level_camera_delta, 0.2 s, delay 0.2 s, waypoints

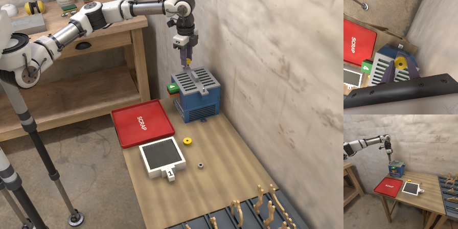R 22 677 1128, 0 100 0, 57 0 82, 31. Base. Camera 865, -4 65 76, 100 6 0

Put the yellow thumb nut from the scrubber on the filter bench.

R500491497500498500491 B500500500
